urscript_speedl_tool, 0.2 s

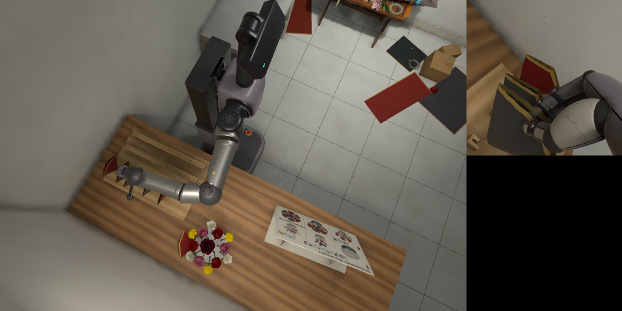R -456 1209 187, -1 100 -3, -90 1 44, 3, tips 15 29 104, 18 47 105, 3 43 105, -11 40 101. Base. Camera 1427, 1 97 23, 100 -1 0

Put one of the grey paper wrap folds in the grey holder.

speedl(in_tool([-0.001, -0.005, -0.173, -0.02, 0.05, 0.00]), a=5)
rq_move(255)
set_thumb([0.000, 0.000, 0.000])
set_index([0.000, 0.000, 0.000])
set_middle([0.000, 0.000, 0.000])
set_ring([0.000, 0.000, 0.000])
set_base([0.000, 0.000, 0.00])
